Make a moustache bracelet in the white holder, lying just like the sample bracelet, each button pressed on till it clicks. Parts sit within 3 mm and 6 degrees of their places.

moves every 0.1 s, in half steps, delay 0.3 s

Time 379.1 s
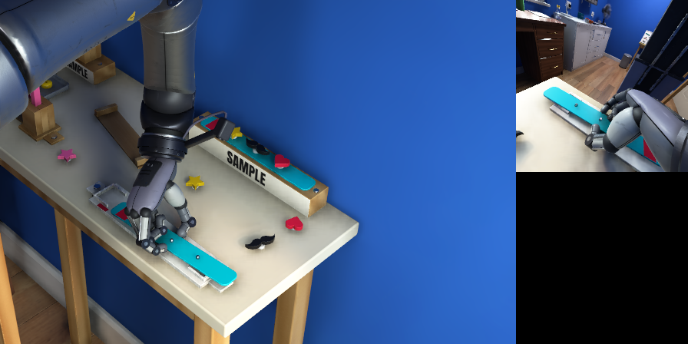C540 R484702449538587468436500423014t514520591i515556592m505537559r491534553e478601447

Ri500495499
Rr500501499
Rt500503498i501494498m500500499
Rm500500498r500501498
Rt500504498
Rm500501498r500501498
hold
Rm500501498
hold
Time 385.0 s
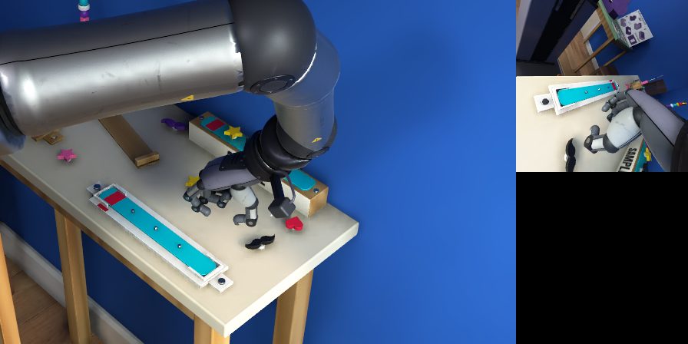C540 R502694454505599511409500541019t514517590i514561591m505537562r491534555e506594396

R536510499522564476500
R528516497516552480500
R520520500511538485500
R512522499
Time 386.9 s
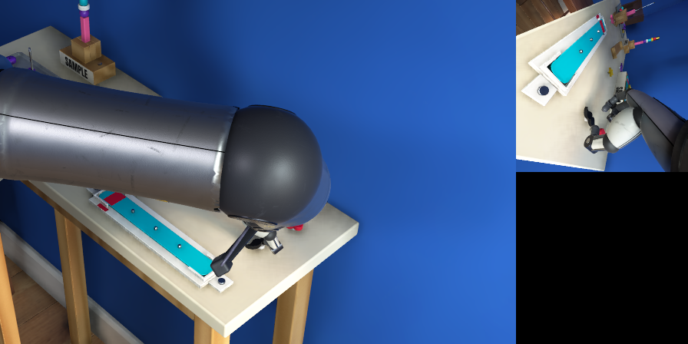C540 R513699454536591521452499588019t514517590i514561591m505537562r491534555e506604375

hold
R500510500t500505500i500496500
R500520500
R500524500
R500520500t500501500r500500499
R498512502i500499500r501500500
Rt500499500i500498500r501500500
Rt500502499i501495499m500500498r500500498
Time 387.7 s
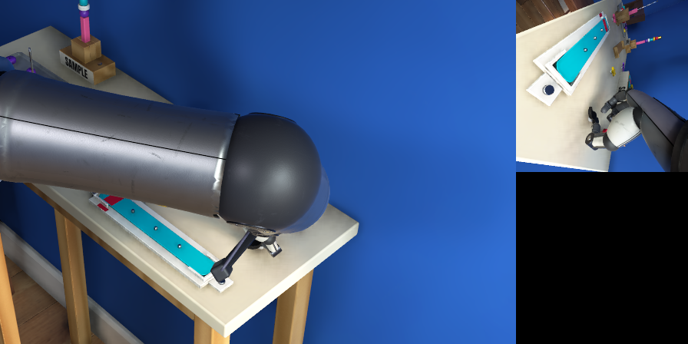C540 R514702454536591520452500588012t514522590i514557591m505537562r491534555e506607375

Rt500501500i500499500m500500501r499500500
Ri500501500m500500501
hold
Rt500504500i500496500r500500501
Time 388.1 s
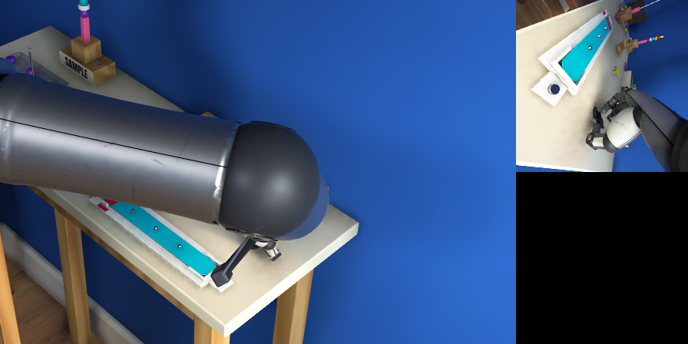C540 R514703454536591521452500588011t514522590i515554591m505537561r492534554e506608375

hold
R498500500t500504500
Rt500503500i500495500
hold
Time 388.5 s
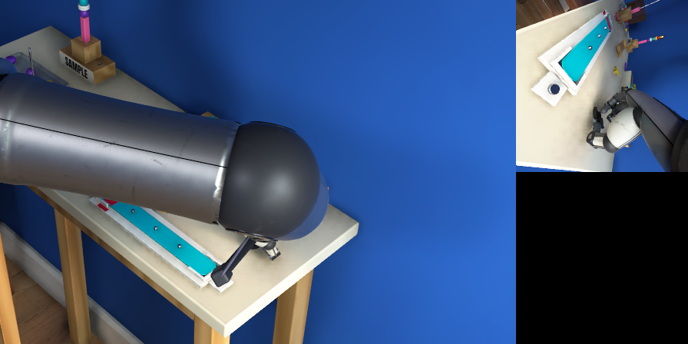C540 R514703454536591521452500588009t514524590i515554591m505536562r491534555e506608375

Rt500498500i500495500
Rt500496500i500495500
hold
Ri501495500
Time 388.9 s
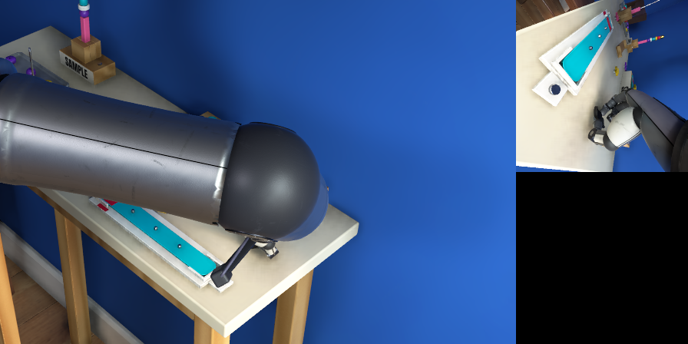C540 R514703454536591521452500588002t514528590i515549592m505536562r491534556e506608375

Rt500503499i500499499m500500499r500500499
Rt501505499i501498498m500500497r500500497
Ri500499498
Ri501497498m500500497
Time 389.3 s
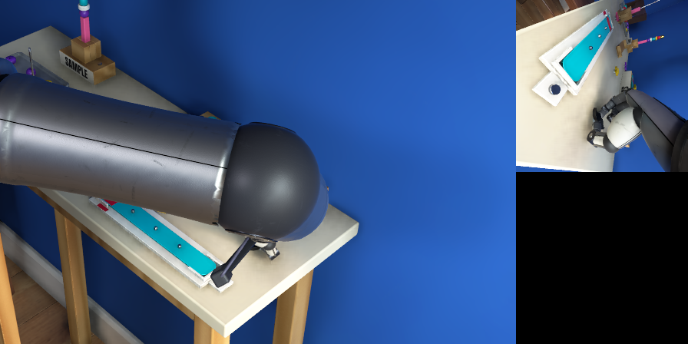C540 R514703454536591521452499588004t514524590i516544592m505536562r491534556e506608375

Rm500500497r500500498
Ri500497499r500500498
Rt500503499m500500498r500500498
hold
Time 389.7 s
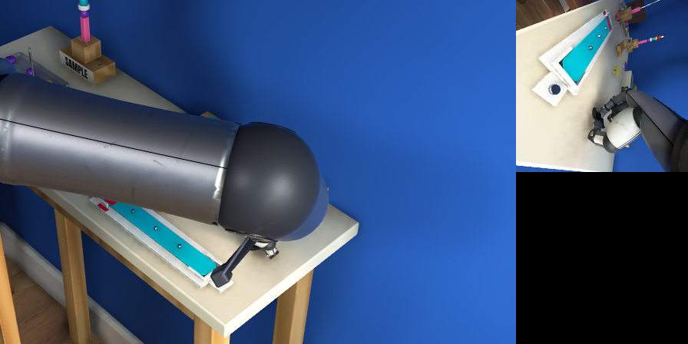C540 R514703454536591521452499588002t515526590i516545591m505537559r491534553e506608375

hold
Rm500500499r500501499
hold
hold
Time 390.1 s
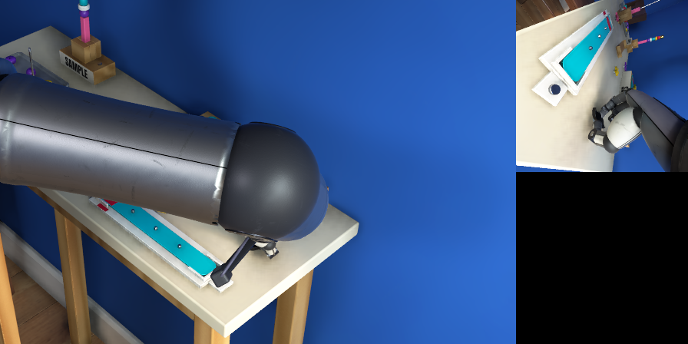C540 R514703454536591521452500588002t514526590i516545592m505537557r491534551e506608375

hold
R500490500
R498478500
R494466501500504498500
R486458503500512498500
R474460504500526500500
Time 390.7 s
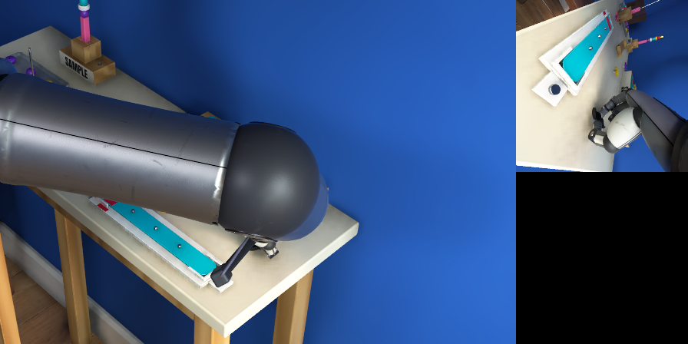C540 R514703454536591521452500588002t514526591i516545592m505537556r491535550e506607375

R460464506500540500500e498482500
R442476508498556500500e501504506
R431486509498570500500e506520518
R422494508498578500500e511534547
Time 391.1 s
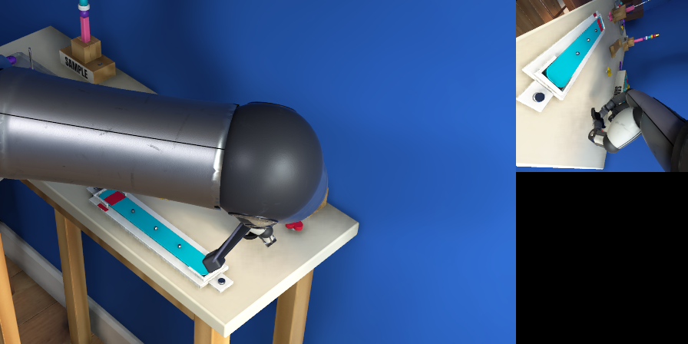C540 R511696454538591517460499592002t514526591i516545592m505537556r491535550e506602375

R422498508500582500500
R421498510500582498500
R423500510502582498500
R425500509500580498500
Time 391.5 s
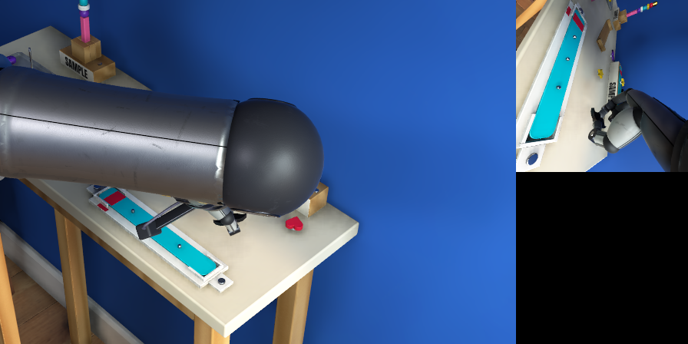C540 R500694455542591500498500600002t514526590i516545592m505537556r491535550e507606381

R429504509500576498500e484562608
R438510506500564498500
R452516505500552498500
R470518503500534500500
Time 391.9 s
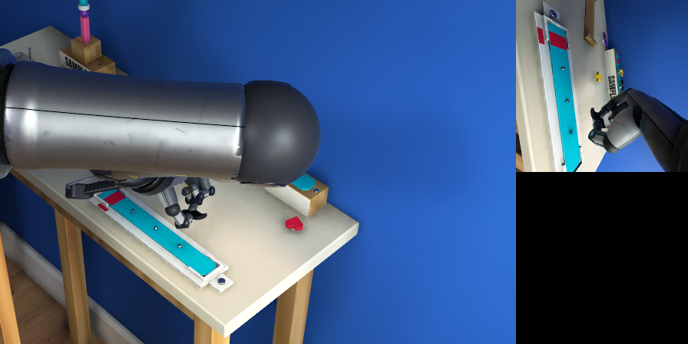C540 R488695456537591482544500590002t514526590i516545592m505537556r491535550e506614400

R482518502500518500500
R492512501500508500500
hold
hold
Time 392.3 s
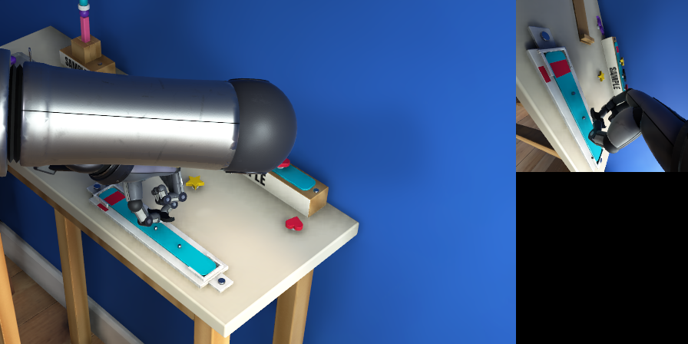C540 R480697456531591472567500574002t514526590i516545592m505537556r491535550e503621409

hold
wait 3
R498500500507504507500
R498500500513508513500
R500502498520512518500
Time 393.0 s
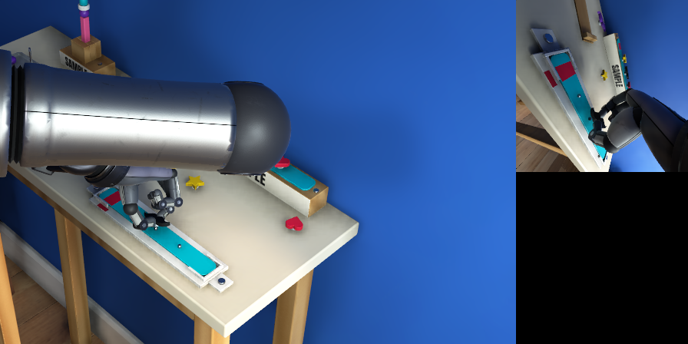C540 R480698456530591472569500573002t514526590i516545592m505537556r491535550e503622410

R500502496520512520500
R500504498515508515500
R498504500
R498504500
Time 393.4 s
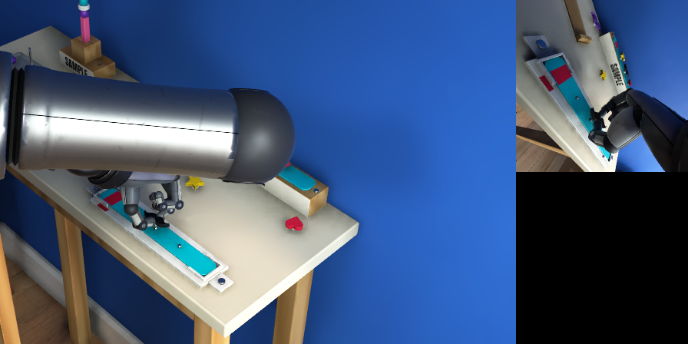C540 R480699456521595478573500569002t514526590i516545592m505537556r491535550e504622405

R498506500
R498506500
R498506500
hold
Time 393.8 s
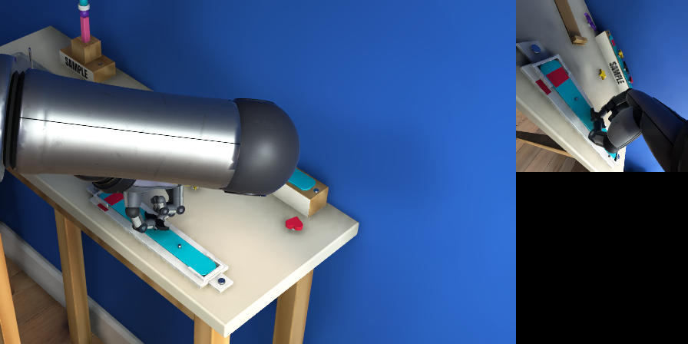C540 R479700456517597482574500568002t514526590i516545592m505537556r491535550e504622403

hold
hold
hold
R498506500
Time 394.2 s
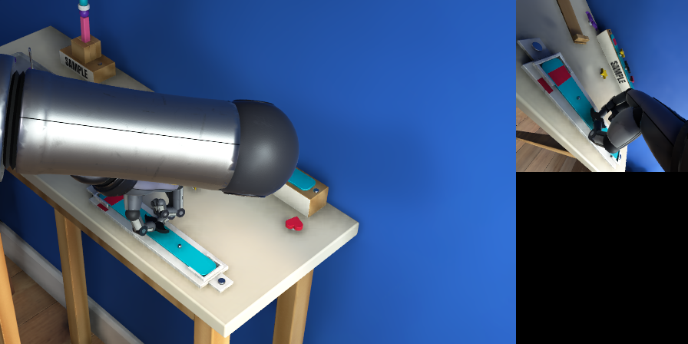C540 R479701456517597482574500568002t514526590i516545592m505537556r491535550e504622403

R498512500
R498514500
R498516500
hold
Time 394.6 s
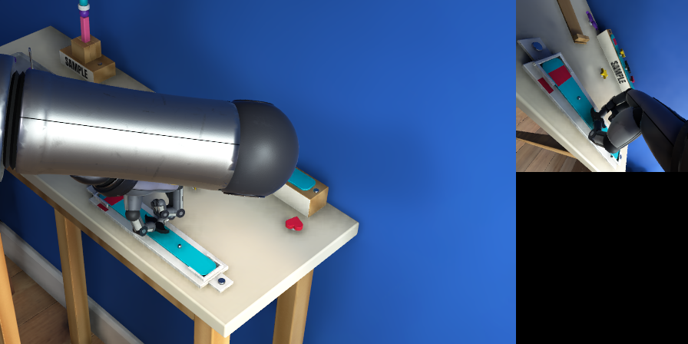C540 R479701456517597482574499568002t514526590i516545591m505537556r491535550e504623403

R500514502
hold
hold
hold
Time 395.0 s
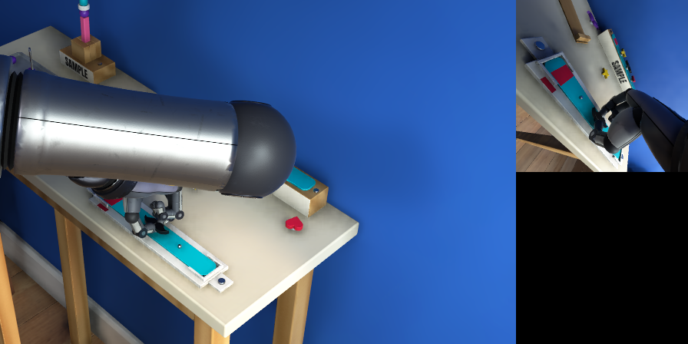C540 R479702456517597482574499568002t513527589i516546591m505537556r491535550e504623403

R500504500t501501500i500498499e499506494
R500498500t500500501i500499500
R500496500t500498500i500501500
R500492502t500496501i500503500
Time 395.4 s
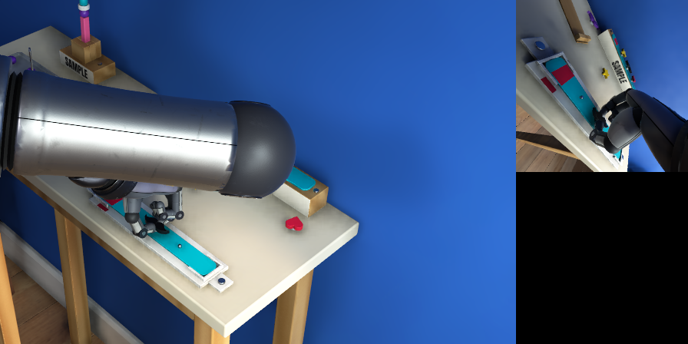C540 R479702456517597482574499568002t513527589i516546591m505537556r491535550e504623403

R500484500t499495500i499505500
R498472500t499492500i498511500m500500502r500500501
R498460500t499486502i497518500m500500504r500499503
R498454500t500489502i498517500m500500505r500499504
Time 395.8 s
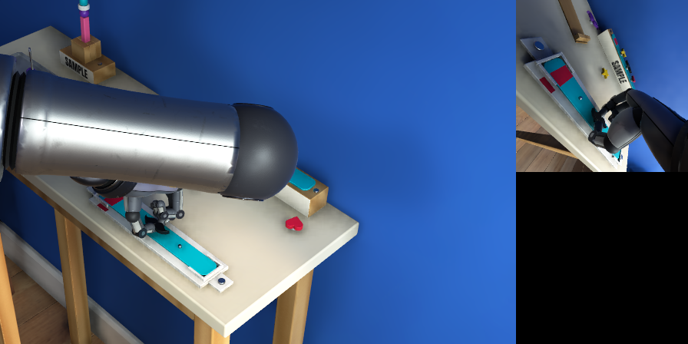C540 R479701456517597482574500568006t513524590i515549591m505537556r491535550e504623402

R498462502t499493501m500500504r500499504
R498474502
R498486500t500499500r500500502
Rt501499500m500500501
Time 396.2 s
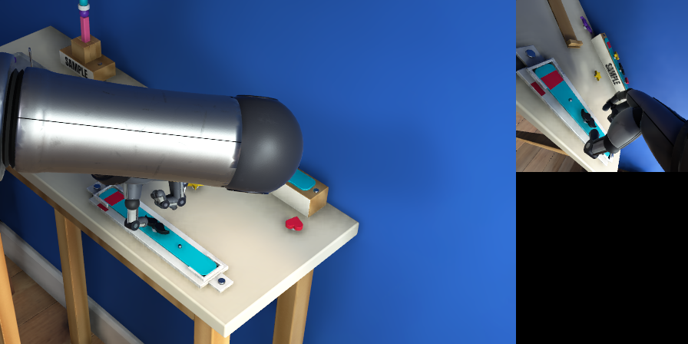C540 R479694456517597482574499568028t512511591i513567592m505536561r491534554e505619401

hold
hold
R508500501504510504500t501503499i501496500
R520500504509524507500
